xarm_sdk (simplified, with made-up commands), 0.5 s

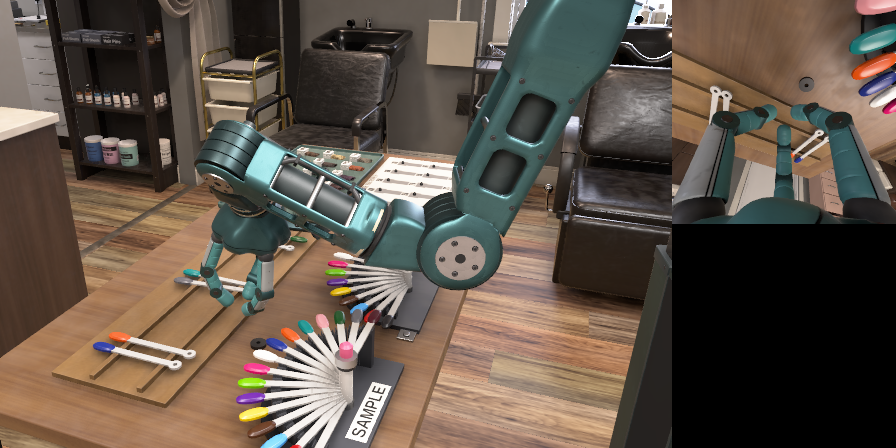R 463 -45 962, 19 -4 -98, 22 98 1, 20, tips 0 -19 152, 16 9 152, -16 9 152. Base. Camera 208 641 1401, 16 -90 -42, -98 -18 0
arm.set_servo_cartesian([462.6, -45.1, 961.5, 179.7, 11.4, 167.3])
arm.set_gripper_position(115)
arm.move_thumb(0.0, -18.8, 152.4)
arm.move_index(15.8, 9.1, 152.4)
arm.move_middle(-15.6, 9.0, 152.1)
base.move(0.0, 0.0, 0.0)

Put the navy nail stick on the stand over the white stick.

arm.set_servo_cartesian([550.5, 35.7, 954.6, 180.2, 1.1, 169.6])
arm.move_index(16.1, 9.3, 152.5)
arm.move_middle(-16.0, 9.2, 152.3)
base.move(-0.2, 0.0, 0.0)
